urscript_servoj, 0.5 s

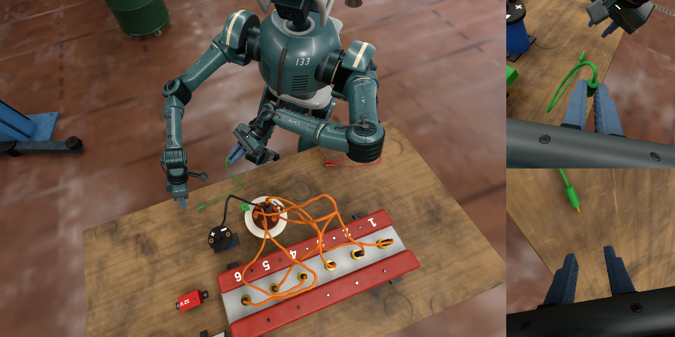R joints 74 24 -70 69 58 -78 -93, 650 -149 888, 39 4 -92, 65 70 31, 32. L joints 104 20 -109 125 34 -68 98, 452 -40 977, 74 -37 -56, -45 -90 0, 10. Torso joints 347. Base. Camera 731 259 1711, -35 -26 -90, -48 87 -7
servoj([1.2951, 0.4254, -1.2246, 1.2065, 1.0175, -1.3573, -1.6242]) # right
rq_move(181) # right
servoj([1.8185, 0.3533, -1.8954, 2.1903, 0.5887, -1.1952, 1.7152]) # left
rq_move(231) # left
set_torso([0.347])
set_base([0.000, 0.000, 0.0000])

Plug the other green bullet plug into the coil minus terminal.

servoj([1.1852, 0.5197, -1.1169, 1.2404, 1.1736, -1.2306, -1.5023]) # right
servoj([1.8192, 0.3529, -1.8949, 2.1903, 0.5895, -1.1958, 1.7151]) # left
rq_move(254) # left
set_base([0.000, 0.000, 0.0001])
